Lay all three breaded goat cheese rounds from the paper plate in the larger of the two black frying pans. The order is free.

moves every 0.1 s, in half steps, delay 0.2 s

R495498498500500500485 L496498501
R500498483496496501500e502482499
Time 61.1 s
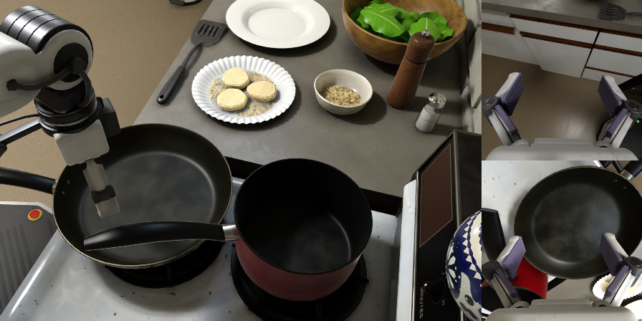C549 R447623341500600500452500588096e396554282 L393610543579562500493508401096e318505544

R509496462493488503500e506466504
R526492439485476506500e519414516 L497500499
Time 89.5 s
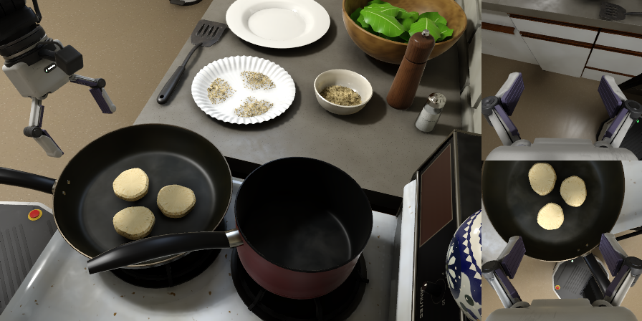C549 R438621364537590477447500415096e422500346 L393610543578562500493508401096e318505544

done
